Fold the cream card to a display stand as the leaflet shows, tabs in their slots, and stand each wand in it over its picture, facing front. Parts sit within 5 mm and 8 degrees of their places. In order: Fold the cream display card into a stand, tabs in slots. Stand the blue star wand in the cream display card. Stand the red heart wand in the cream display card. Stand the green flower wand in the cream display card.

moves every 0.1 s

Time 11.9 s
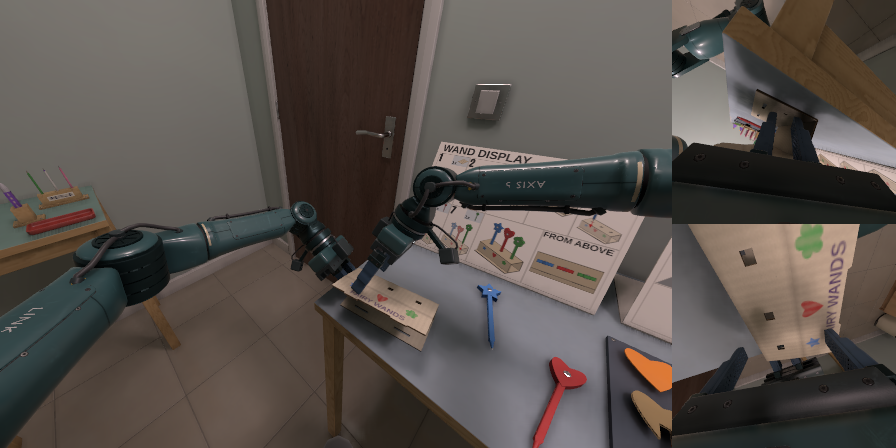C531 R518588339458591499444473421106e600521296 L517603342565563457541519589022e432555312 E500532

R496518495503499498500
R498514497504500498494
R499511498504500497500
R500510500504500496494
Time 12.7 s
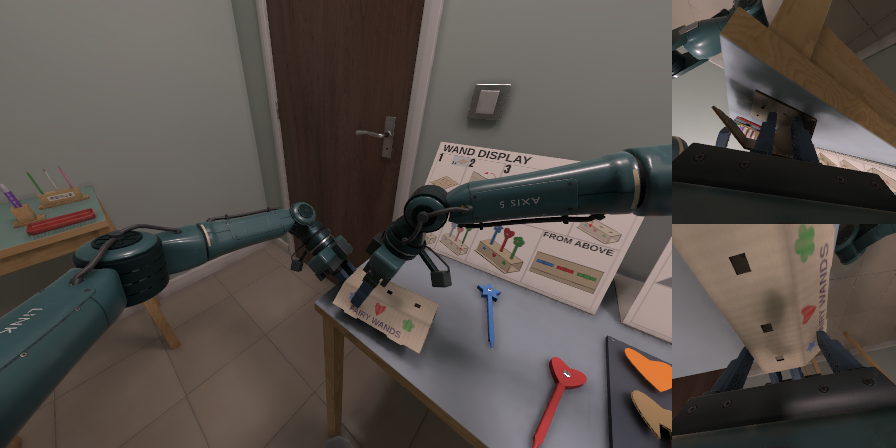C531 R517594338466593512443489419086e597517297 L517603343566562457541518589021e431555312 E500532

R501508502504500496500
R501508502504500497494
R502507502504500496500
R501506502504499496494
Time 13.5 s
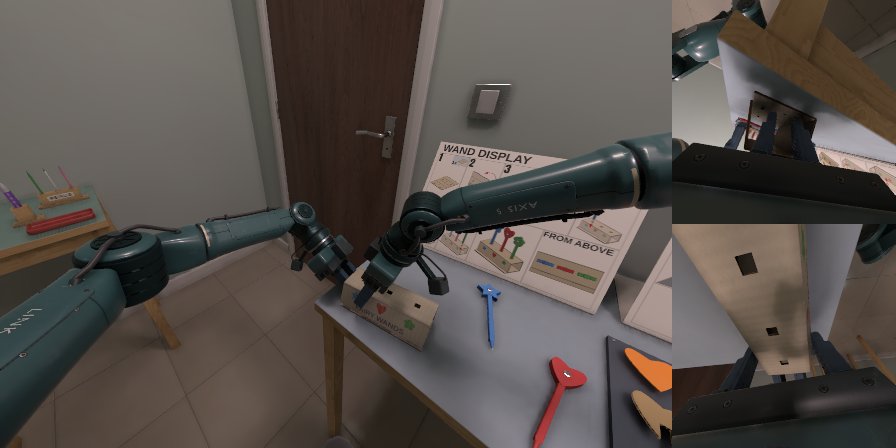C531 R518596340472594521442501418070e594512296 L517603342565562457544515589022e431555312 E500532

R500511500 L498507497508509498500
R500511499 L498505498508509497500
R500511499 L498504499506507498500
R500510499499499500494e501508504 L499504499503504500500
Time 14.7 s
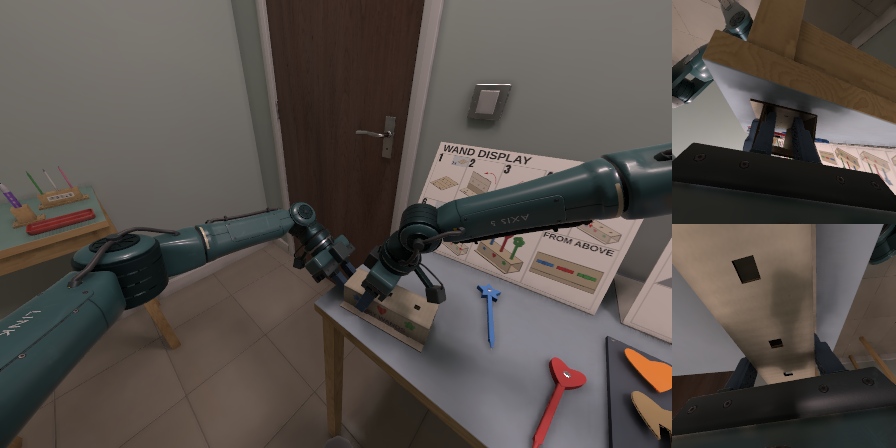C531 R519602340473594521442502418065e594515298 L516604342564563456555502583023e430556312 E500532

R499507498
R499497501499500500512
R500492501
R500494501
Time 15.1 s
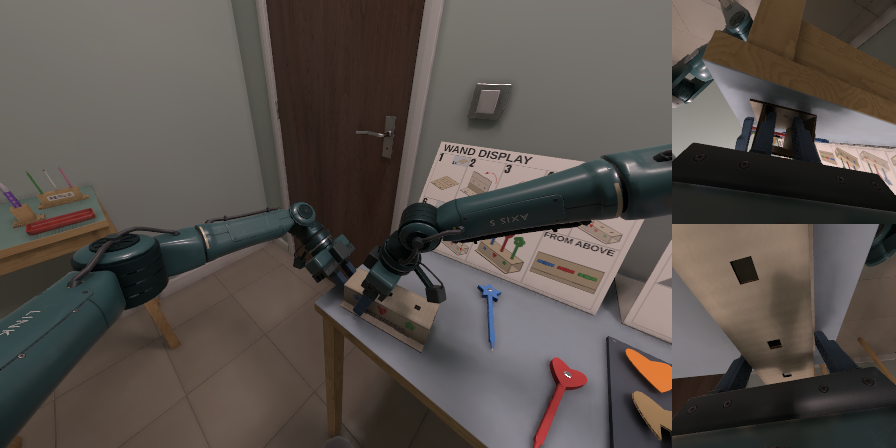C531 R519601339473594520442500418081e594516298 L516604341564563456555502583023e430556311 E500532

R500497500
hold
hold
hold
R500495500 L499501500
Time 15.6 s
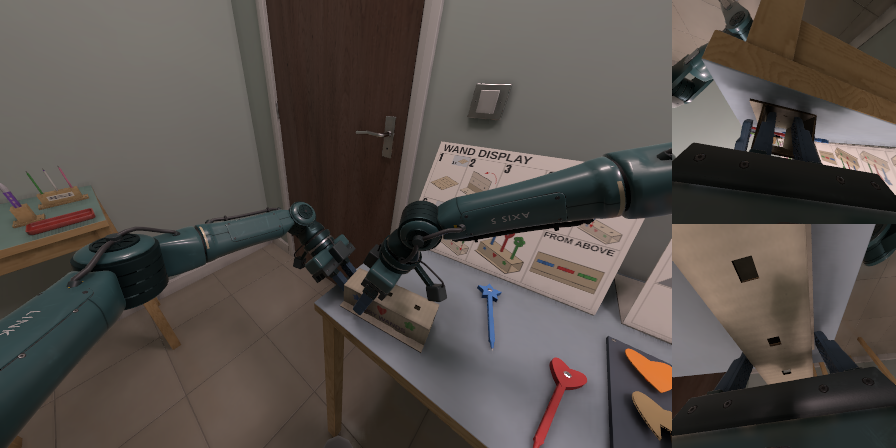C531 R518601339473594520442500418081e594515298 L516604341564563456555502583023e430556311 E500532

R501488500 L498498501
R501477500 L494492504500501501500
R501469499 L488485508
R501466499 L483481511e497487502
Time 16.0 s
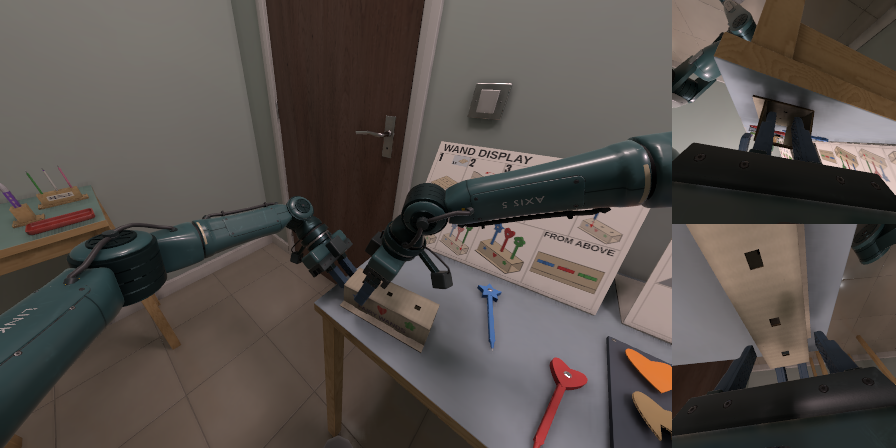C531 R519591339473594520442500418081e596512295 L514600343563564456556503583023e430554311 E500532

R501468499 L482481513
R501475500 L485485511
R501484500 L490490507
R501492500 L495495503
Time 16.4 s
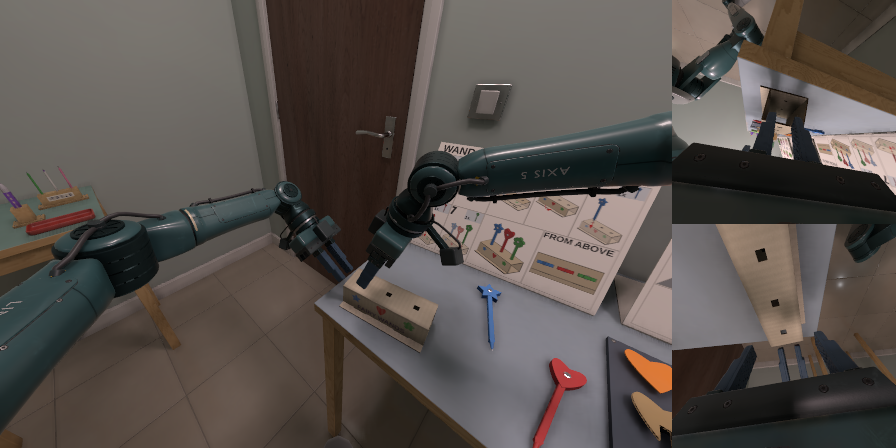C531 R519581339473594520442500418081e598509292 L507594348563564456556503583023e428551311 E500532

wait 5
R500501500
hold
hold
hold
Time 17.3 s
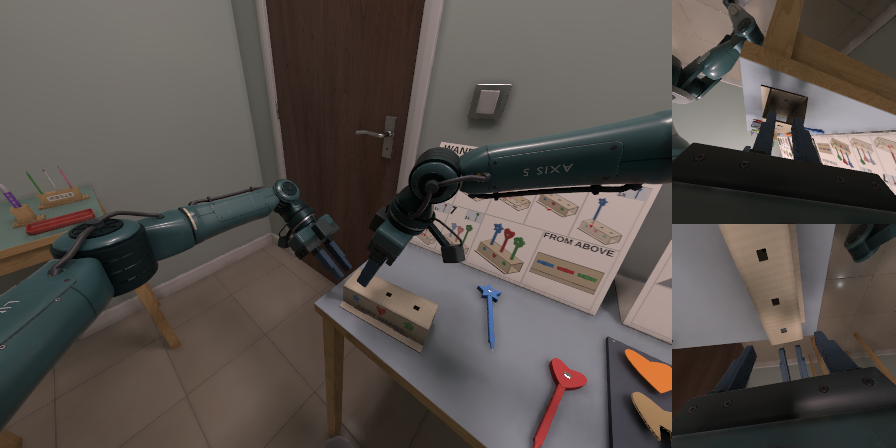C531 R519580339473594520442500418081e598509291 L507594348563564456556503583023e428550311 E500532

R503501499500497500500 L497499498502501501500
R508501499499493499494 L492496496504502501500
R517502499499485498500 L482490492508505502500
R526503499499478497500 L470484488513509504500
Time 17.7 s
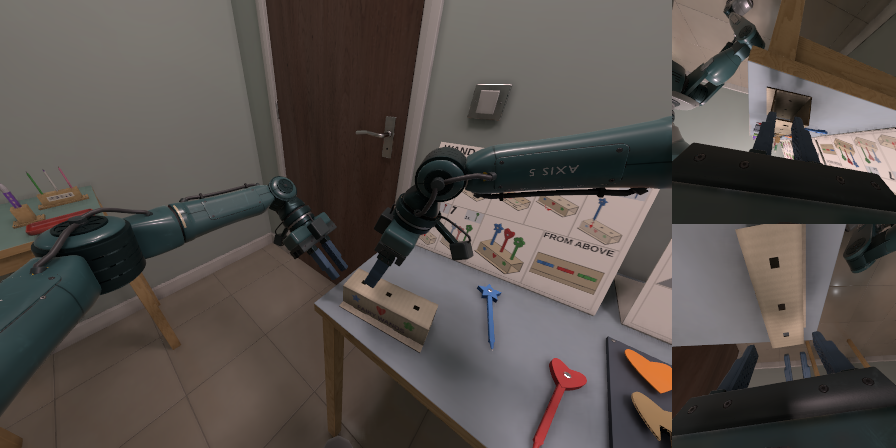C531 R523581338472595515452500412075e601511291 L503592346560568458559499581023e423548310 E500532

R537504498498470496494 L458477482518513506500e458471484
R544503497497464496500 L449472478521516507500e454466478
R548504497497461498494e520519490 L442468475522519509500
R550505497497459500500e517517491 L440467474522521510500
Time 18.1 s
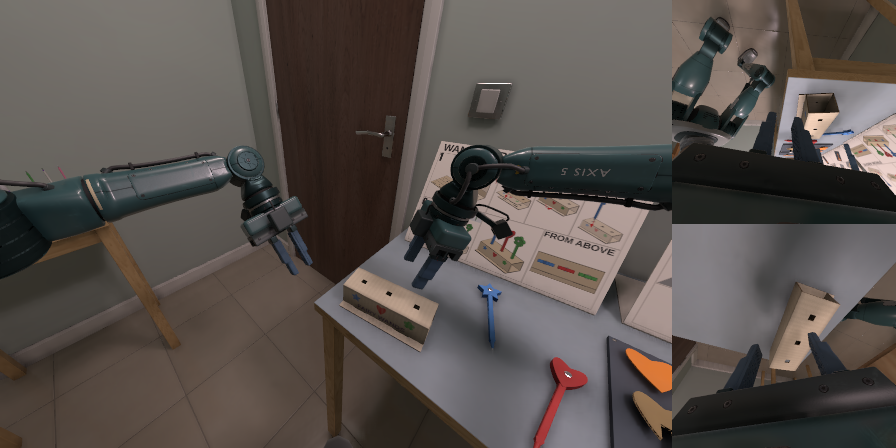C531 R541582337473596498500498400063e611519287 L482580337544584469576484563023e404534301 E500532

R552506497497458502494e515516492 L438465473521522512500
R552507497496459503500 L438465474520523513500
R551508497496460505494 L440466475517523513500
R549510497496462506500 L442467476515522513500
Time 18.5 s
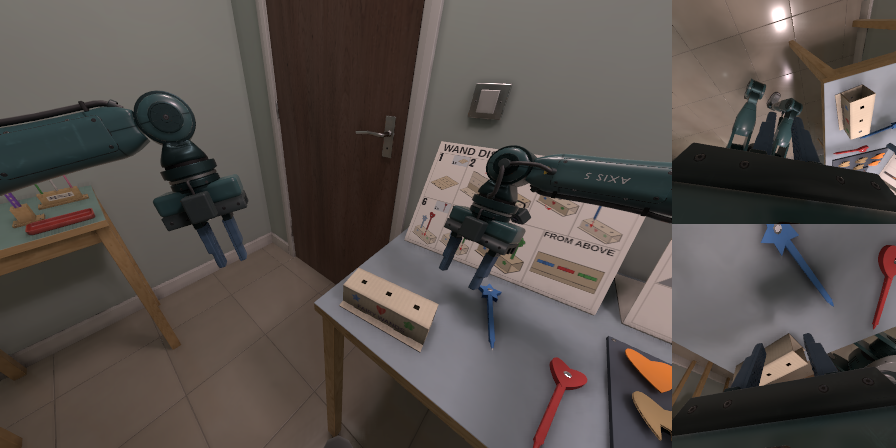C531 R564584336476594477558495418051e616527284 L456565326521597486594484529023e388526286 E500532

R545513498496466507494 L447470478512519513500
R540514498497471507500 L454473481509516512500
R531513499498479505494 L465479486506512509500
R521511499499486503500 L476485489504508506500
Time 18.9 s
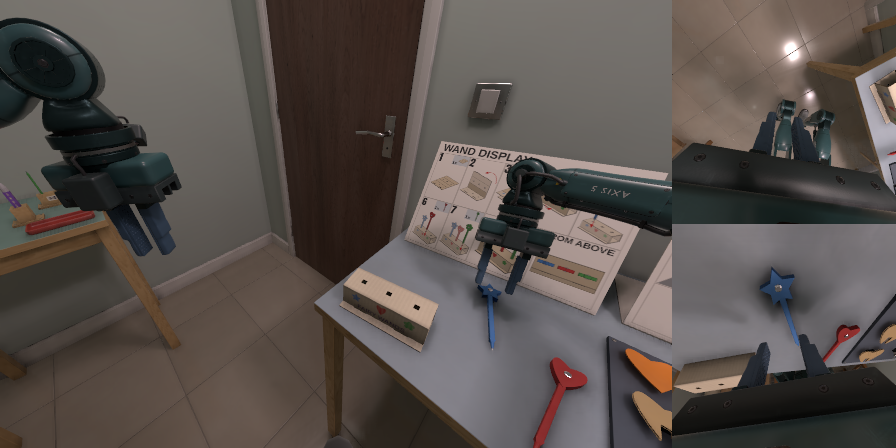C531 R581590335479590463586499449039e617533284 L437553318504600499600497504023e380524274 E500532

R512508500499492502496 L485491493502505504500
R506505501 L492495497
R502503501
R501501500 L499500500
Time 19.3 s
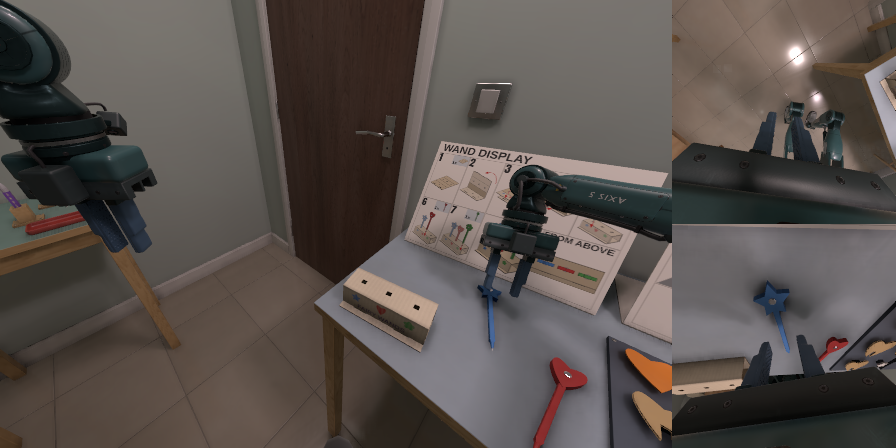C531 R584592335480590461590501456035e617534285 L433551316500600501600500499023e379524271 E500532

hold
hold
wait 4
R499499500
hold
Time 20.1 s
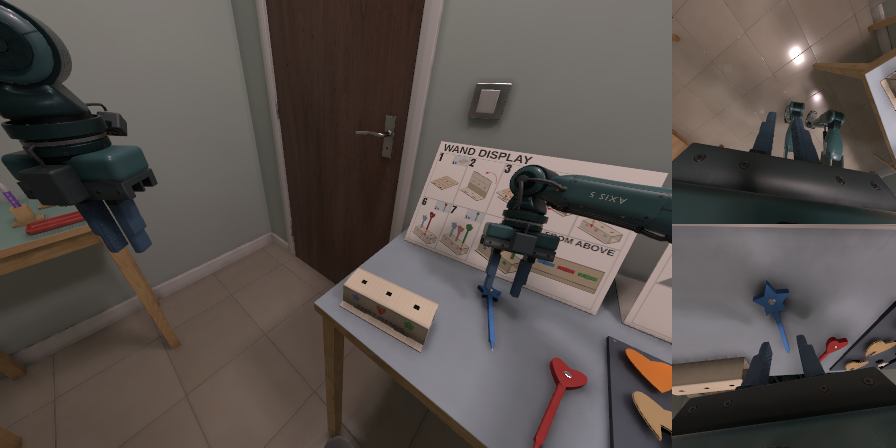C531 R584592335480590461590500456035e617534285 L433551316500600500600500499023e379524271 E500532

hold
hold
R498506497e500498500
R496512493500500500495
R493517490500501499500
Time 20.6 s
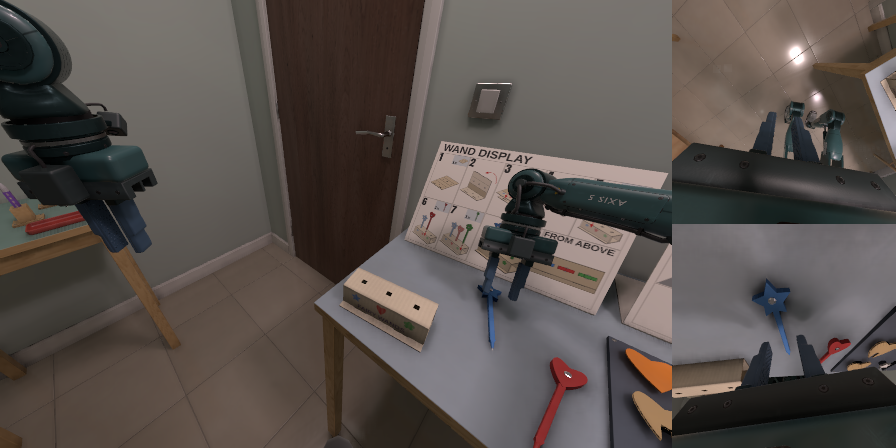C531 R583594334480590461590500456034e618534284 L433551316500600500600500499023e379524271 E500532

R492521489500501499491
R494521491500501500500
R498519495
R499513498
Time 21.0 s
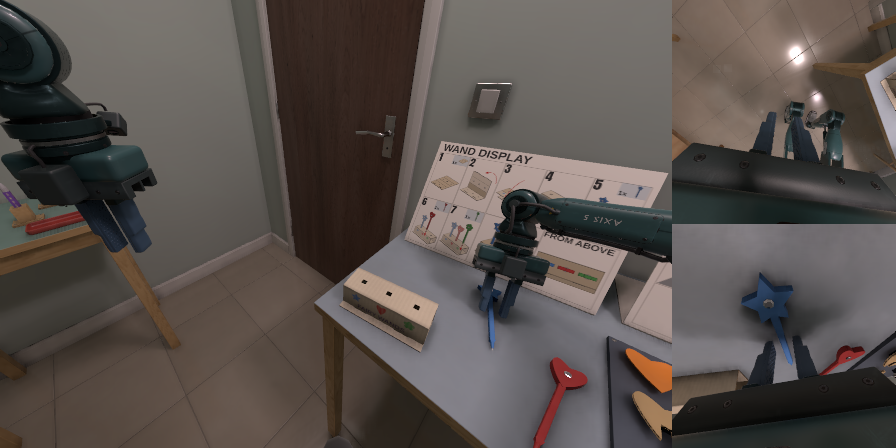C531 R581603330480590461589500454025e619537283 L433551316500600500600500499023e379524271 E500532

R499507500
hold
R500505500500500500475
hold
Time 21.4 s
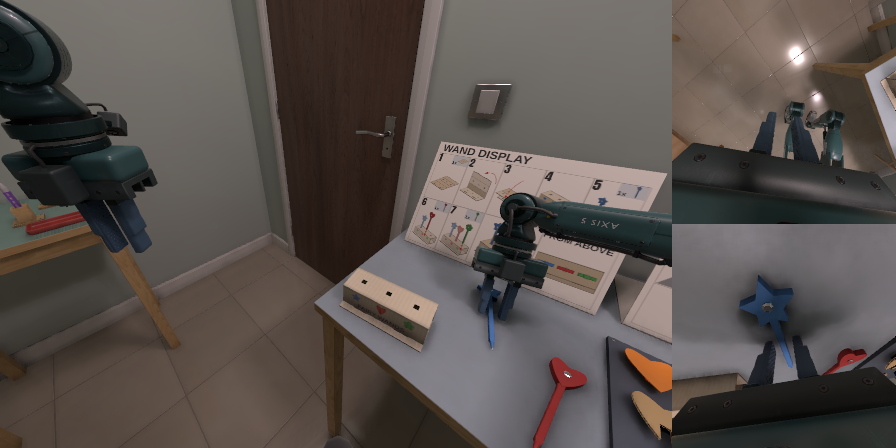C531 R581604330480590461589500454024e619537283 L433551316500600500600500499023e379524272 E500532

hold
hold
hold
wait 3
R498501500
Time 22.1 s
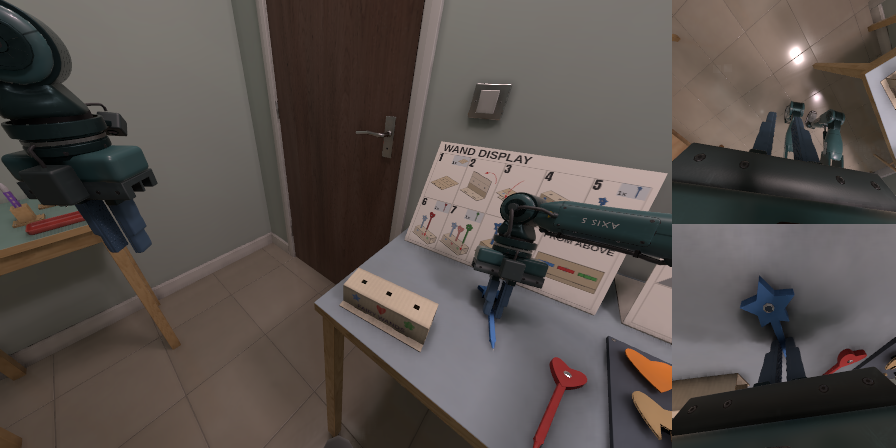C531 R581604330480590461589500454007e619537283 L433551316500600500600500499023e379524272 E500532

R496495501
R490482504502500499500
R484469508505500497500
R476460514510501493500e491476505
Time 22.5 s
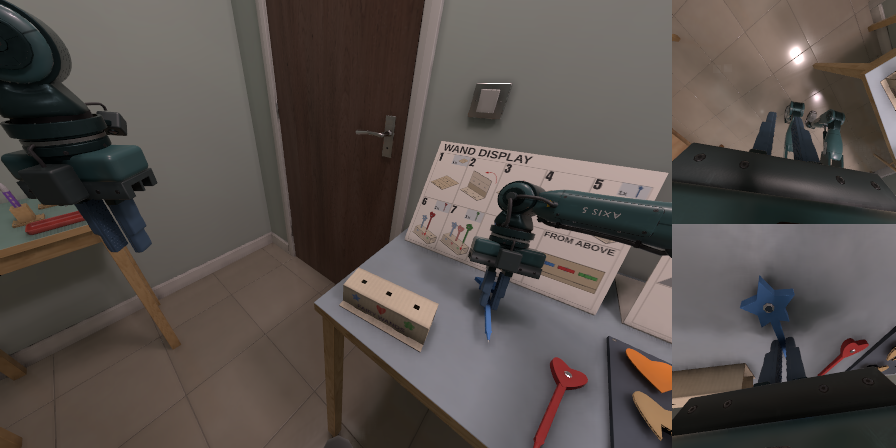C531 R578599331481591463589500454007e618534284 L433551316500600500600500499023e379524271 E500532

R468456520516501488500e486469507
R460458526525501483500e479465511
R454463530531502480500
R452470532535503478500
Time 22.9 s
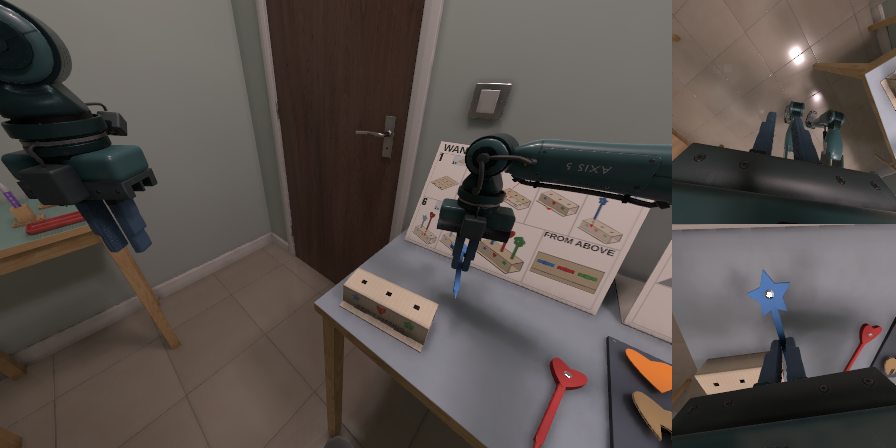C531 R563581341501600492588495452007e609520288 L433551316500600500600500499023e379524272 E500532

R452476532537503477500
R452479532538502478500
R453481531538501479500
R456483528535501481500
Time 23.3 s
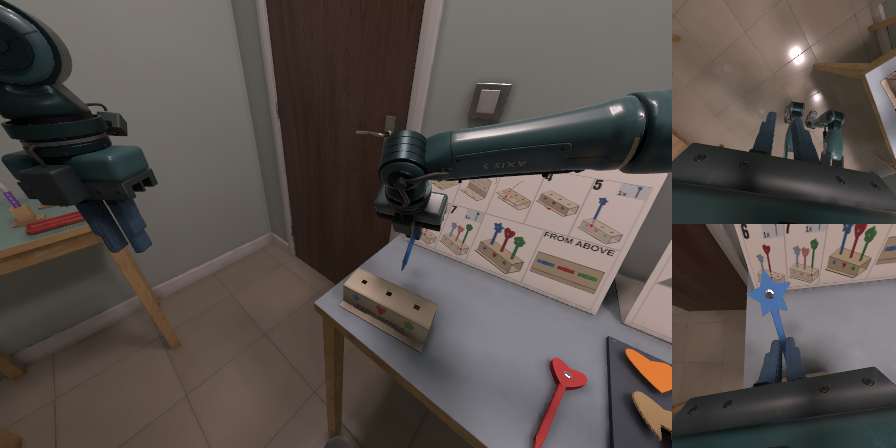C531 R540570356537579549583495445007e586507297 L433551316500600500600500499023e379524272 E500532

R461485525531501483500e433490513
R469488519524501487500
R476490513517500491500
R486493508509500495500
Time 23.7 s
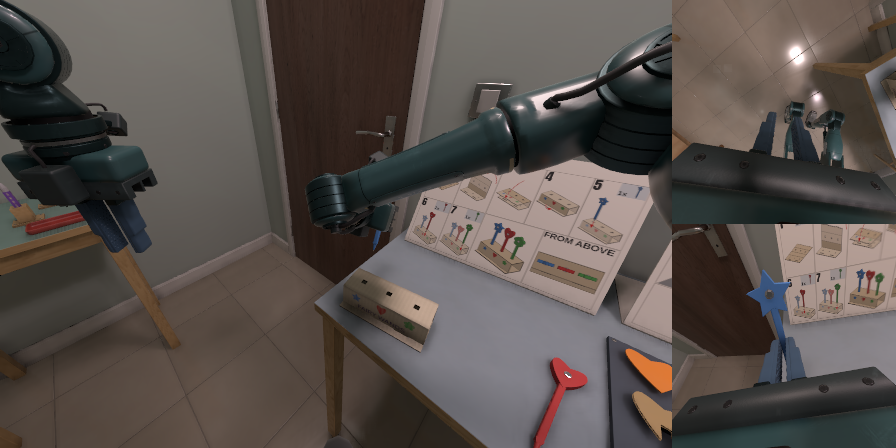C531 R526564363549550571582499443007e562505301 L433551316500600500600500499023e379524271 E500532

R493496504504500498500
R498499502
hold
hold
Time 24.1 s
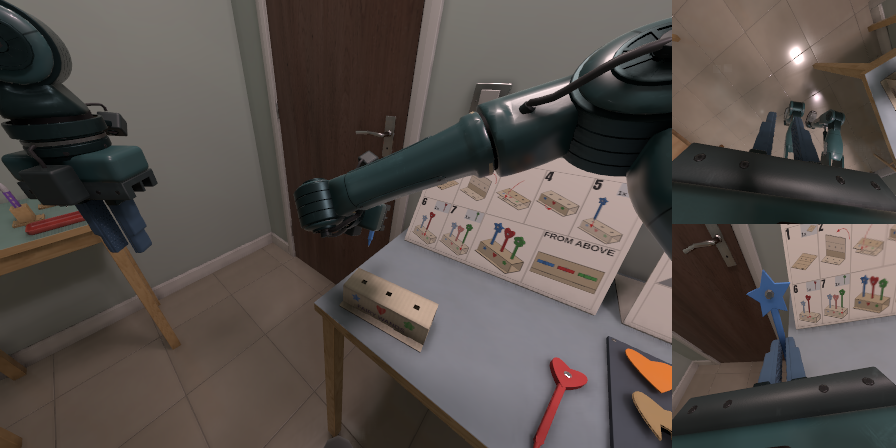C531 R523563365551544574582500443007e559505301 L433551316500600500600500499023e379524271 E500532

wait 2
B499500500
B491503500
B478509500
B464515500
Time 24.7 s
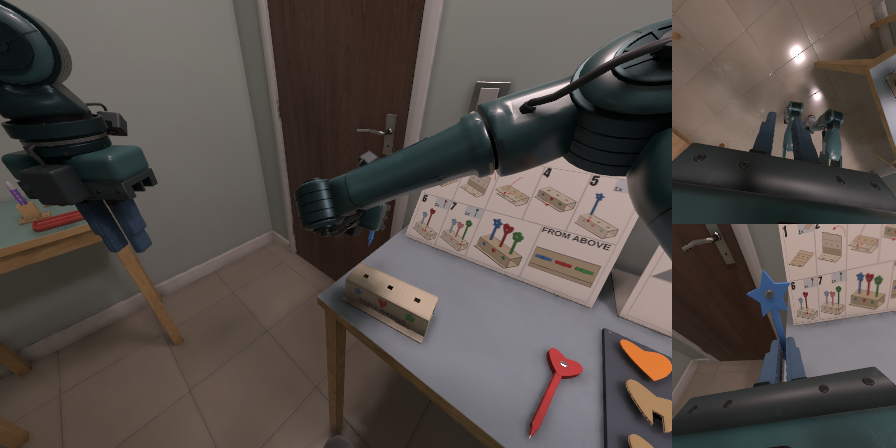C532 R523563365551545574582500443007e560505303 L433551316500600500600500499023e379524273 E500532

B454519500
R499499499 B450521500
B453520500
B461517500
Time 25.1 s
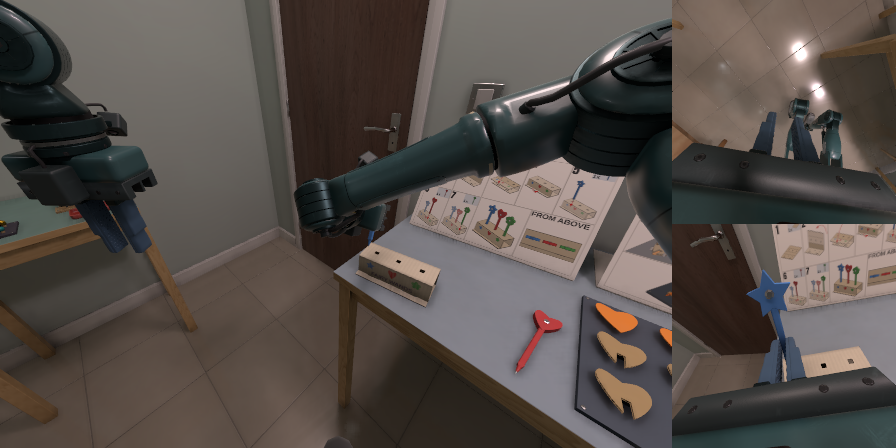C531 R523563365551544574582500443007e560505304 L433551316500600500600500499023e380524274 E500532

B473511500
B488505500
hold
hold
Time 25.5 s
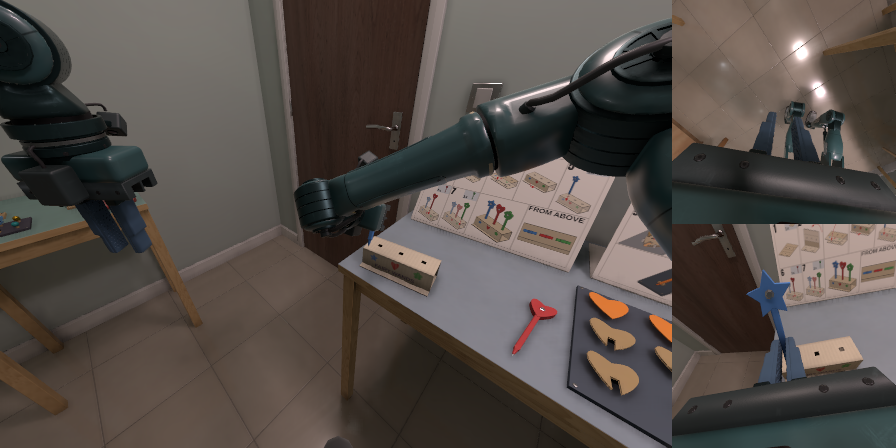C531 R523563365551545574582500443007e559505301 L433551316500600500600500499023e378524271 E500532

hold
hold
hold
hold
R502500502
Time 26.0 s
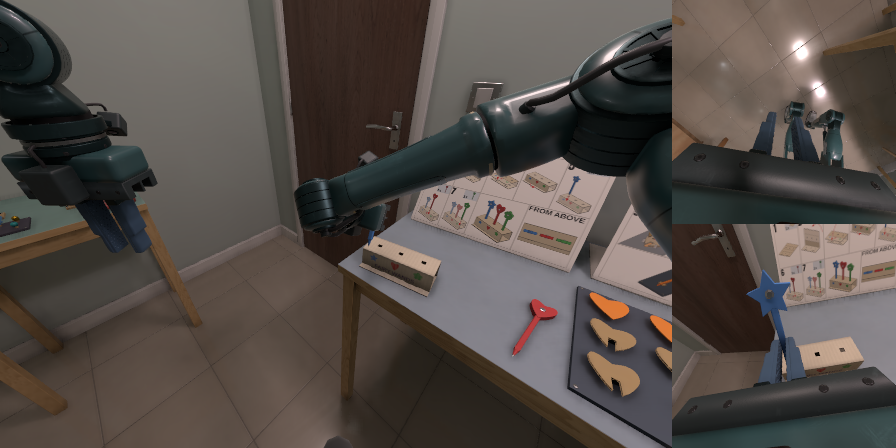C531 R523563365551545574582500443007e559505302 L433551316500600500600500499023e379524271 E500532

R504501505
R507504509
R510507512
R510508513501499500500
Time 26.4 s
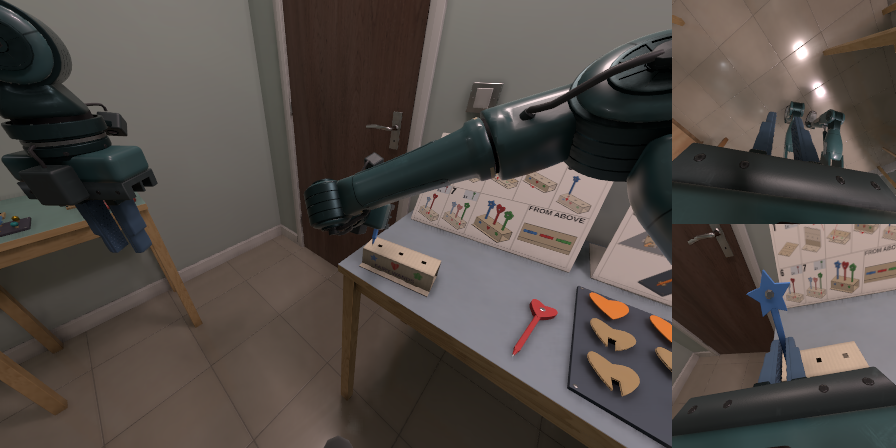C531 R526565369551544574582500443007e561507302 L433551316500600500600500499023e379524271 E500532

R509509511
R506507507
R503505503
hold
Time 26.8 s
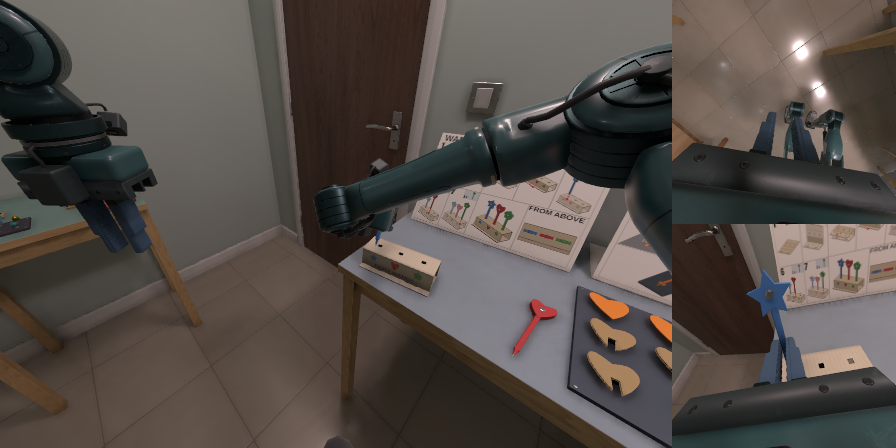C531 R529568372550544574583500444007e562509303 L433551316500600500600500499023e379524271 E500532

R500501500
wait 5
R500500501
hold
hold
hold
R500500500502500498500
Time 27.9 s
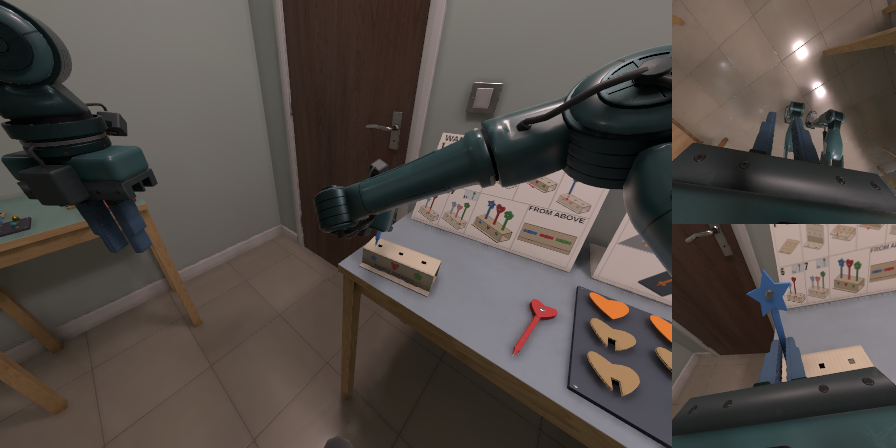C531 R529568372550544575583500444007e562509303 L433551316500600500600500499023e379524271 E500532

R500500500505500496500
R499500499508501495500
R499500498510501493500
R499500498511501492500
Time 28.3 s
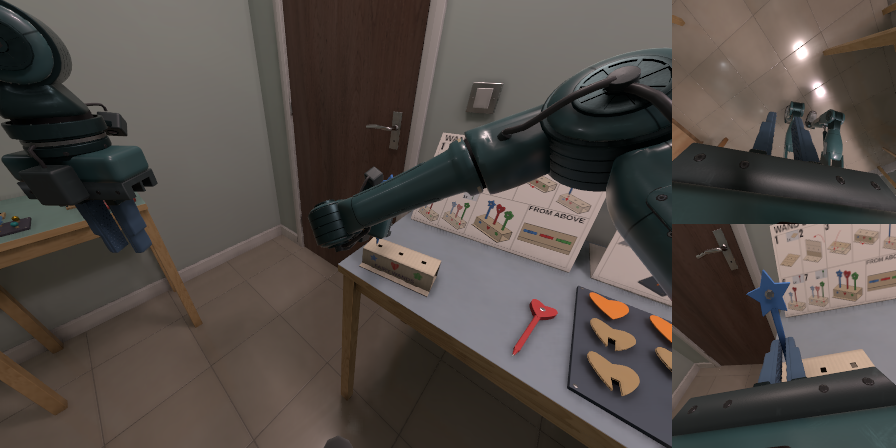C531 R528568372554532578582500443007e558510304 L433551316500600500600500499023e379524271 E500532

R499500499512501492500
R500500499509500494500
R500500499506500496500
R500500499503500498500
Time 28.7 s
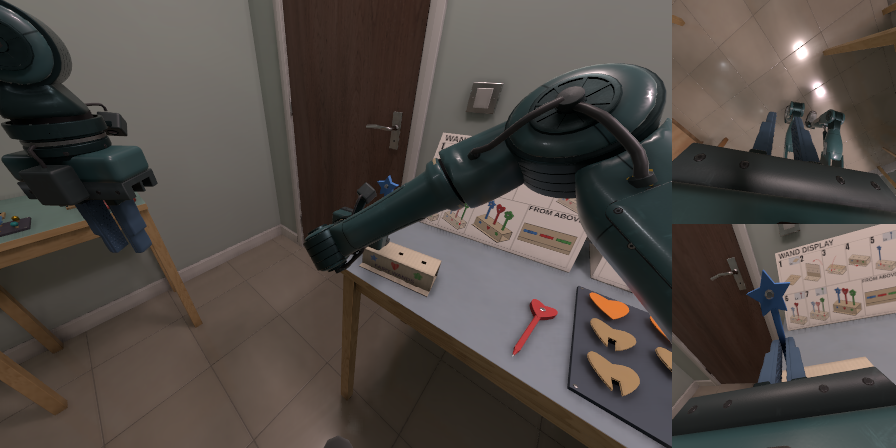C531 R528568371556516581582501443007e552512305 L433551316500600500600500499023e379524271 E500532

hold
hold
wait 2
R501501501
R502503502
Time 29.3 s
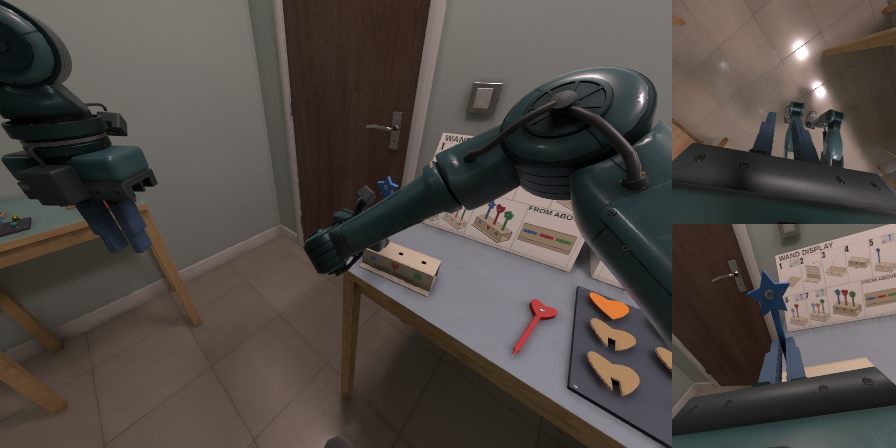C531 R528568372556515581582500443007e552512305 L433551316500600500600500499023e379524271 E500532

R502506502
R502509502
R501511502
R501513501
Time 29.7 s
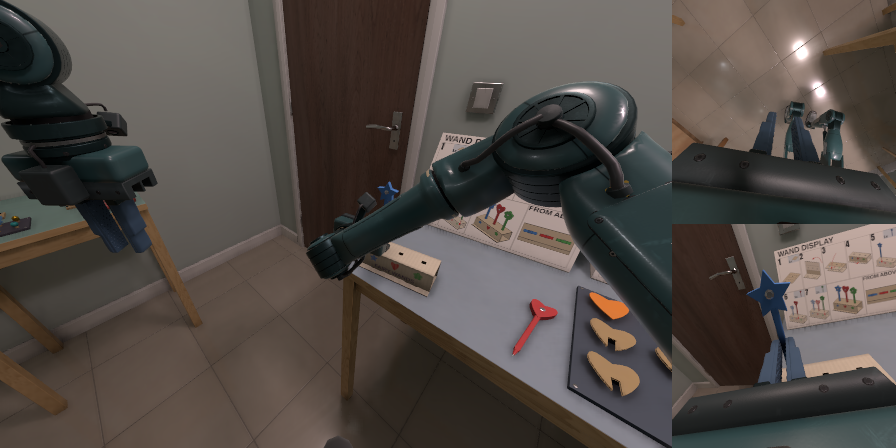C531 R529572372556515581582501443007e552515306 L433551316500600500600500499023e379524271 E500532

R500515500
R500516500
R500517500
R500518500
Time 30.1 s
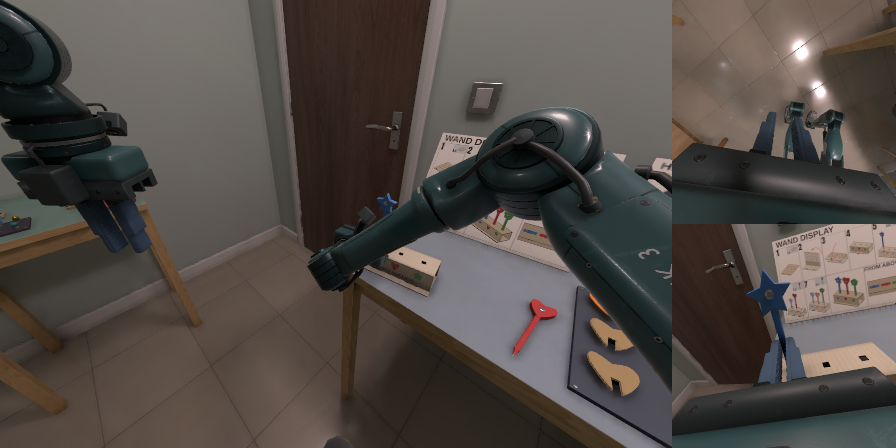C531 R529579372556515581582501443007e550519307 L433551316500600500600500499023e379524271 E500532

R500516500
R500512500
R500508500
R500505500
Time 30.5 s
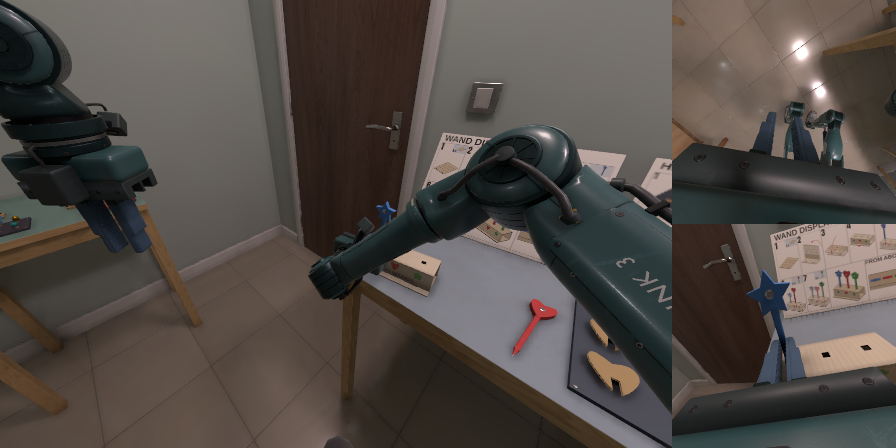C531 R529584372557514581582501443007e549523309 L433551316500600500600500499023e379524272 E500532

R500504500
R500504500500500501500
hold
hold
R500503501499500500518
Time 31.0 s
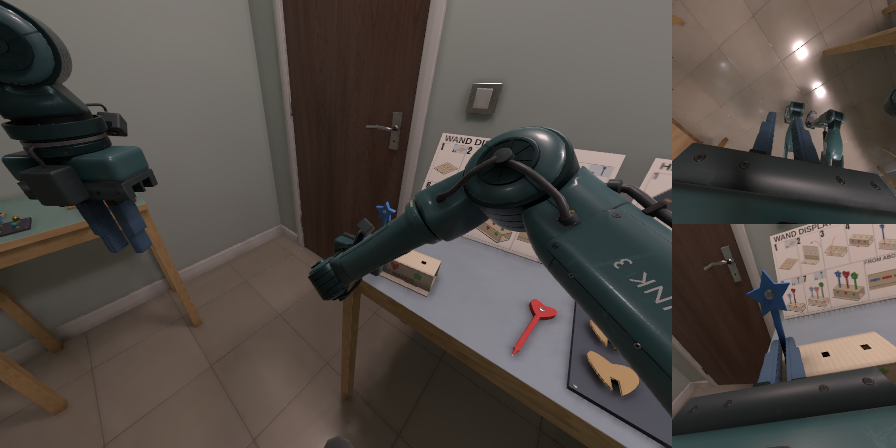C531 R529584372557514581582501443007e549524309 L433551316500600500600500499023e379524272 E500532

hold
hold
R499499499500500501508
R497499495
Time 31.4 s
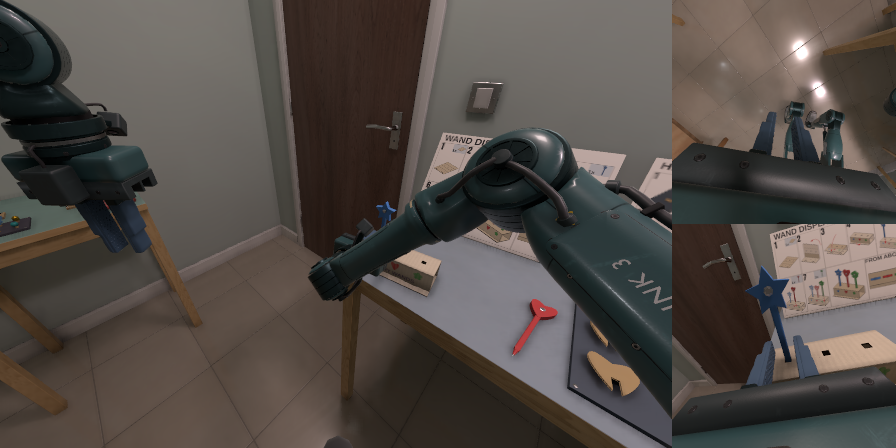C531 R529585372557515581582501443027e549524309 L433551316500600500600500499023e379524271 E500532

R494499491
R489498484
R485497480500500500503
R487497483
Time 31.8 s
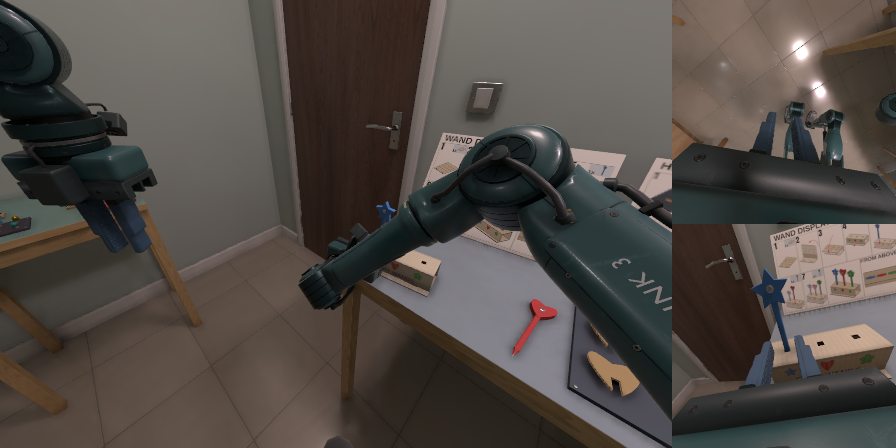C531 R525584366557515581582501443030e546523308 L433551316500600500600500499023e379524271 E500532

R492499488
R497500494
hold
hold
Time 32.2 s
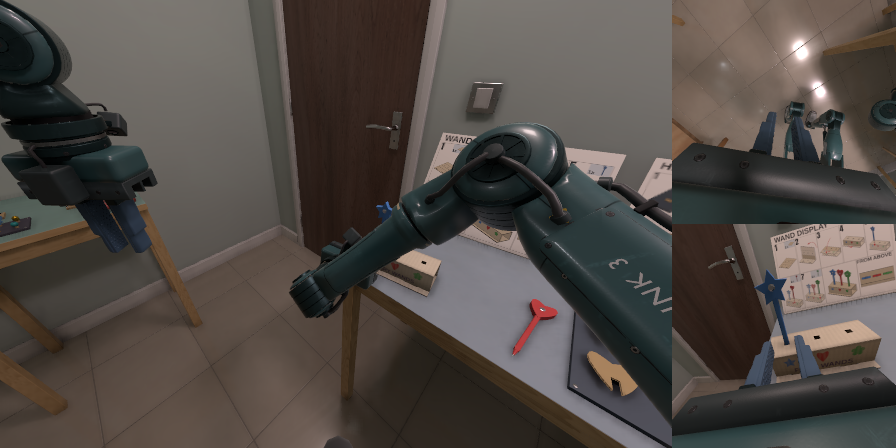C531 R523583363557515581582501443030e545523308 L433551316500600500600500499023e379524271 E500532

hold
R503498499498499502500
R508497497496499505500
R518494494492499511500
